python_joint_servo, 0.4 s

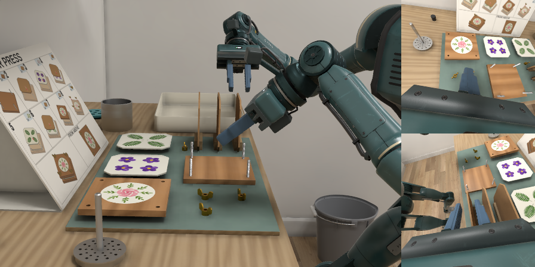R joints 42 49 -18 106 -75 95 -46, 430 -195 167, -1 75 -67, 100 1 0, 30. L joints 39 49 -31 133 -139 86 40, 482 195 146, 72 -18 -67, -25 -97 0, 0. Torso joints 310. Base. Camera 530 1041 392, 0 -96 -27, -100 0 2
right.servo_j([0.727, 0.847, -0.318, 1.843, -1.303, 1.658, -0.806])
right.gripper.move(0.030)
left.servo_j([0.688, 0.854, -0.548, 2.315, -2.421, 1.496, 0.701])
left.gripper.move(0.000)
torso.move(0.310)
base.move(0.000, 0.000, 0.000)

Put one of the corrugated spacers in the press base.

right.servo_j([0.726, 0.846, -0.317, 1.842, -1.302, 1.658, -0.806])
left.servo_j([0.681, 0.761, -0.643, 2.241, -2.532, 1.464, 0.697])
